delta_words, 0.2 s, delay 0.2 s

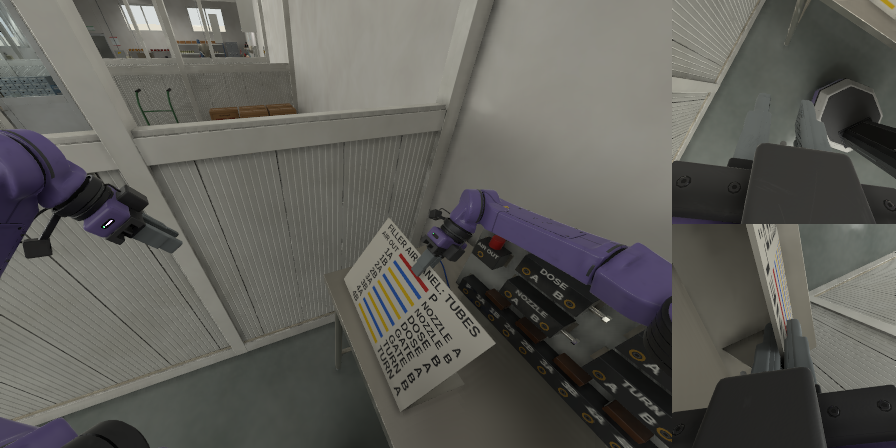R 222 464 395, -48 87 -15, -83 -50 -26, 7. L -328 299 330, 36 88 30, 64 0 -76, 25. Base. Head 15 38. Camera 703, 0 62 79, 100 0 0

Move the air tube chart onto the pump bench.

R up 43 away 1 tipaway 0 close 7 L right 0 B500500500
